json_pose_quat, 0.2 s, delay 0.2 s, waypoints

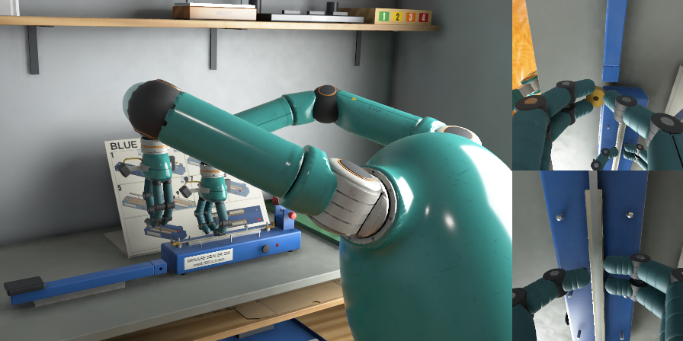R 523 43 69, -5 1 -100, 95 -31 -5, 12, tips 0 -15 129, 12 13 130, -12 14 131. L 522 223 156, -1 -1 -100, 95 -32 0, 8, tips 0 14 145, 12 -11 146, -12 -12 146. Base. Camera -426 1056 578, 61 -75 -24, -77 -64 2
{"right": {"position": [0.523, 0.043, 0.069], "rotation": [0.017, -0.808, -0.588, 0.017], "gripper": 0.012, "thumb": [0.000, -0.015, 0.129], "index": [0.012, 0.013, 0.130], "middle": [-0.012, 0.014, 0.131]}, "left": {"position": [0.522, 0.223, 0.156], "rotation": [0.001, 0.812, 0.583, -0.005], "gripper": 0.008, "thumb": [0.000, 0.014, 0.145], "index": [0.012, -0.011, 0.146], "middle": [-0.012, -0.012, 0.146]}, "base": [0.000, 0.000, 0.000]}

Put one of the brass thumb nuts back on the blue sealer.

{"right": {"position": [0.523, 0.043, 0.100], "rotation": [0.018, -0.808, -0.589, 0.015], "middle": [-0.012, 0.015, 0.130]}, "left": {"position": [0.522, 0.223, 0.155], "rotation": [0.004, 0.812, 0.583, -0.002], "gripper": 0.000, "thumb": [0.000, -0.005, 0.136], "index": [0.012, 0.004, 0.139], "middle": [-0.012, 0.005, 0.138]}}
